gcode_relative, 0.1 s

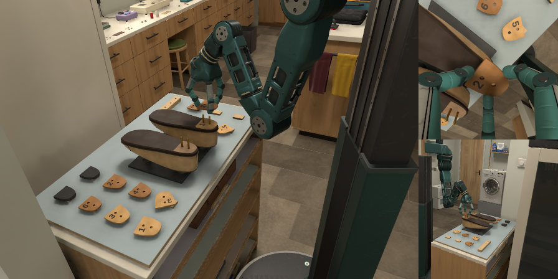R 323 -210 168, 0 0 -100, -96 27 0, 49, tips 0 -32 152, 29 17 152, -29 17 152. Base. Camera 243 709 664, 7 -82 -57, -100 -5 -5

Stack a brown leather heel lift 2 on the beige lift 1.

G91 G1 X0.4 Y7.3 Z-0.3 A-0.4 B-0.1 C-0.4 S34.8
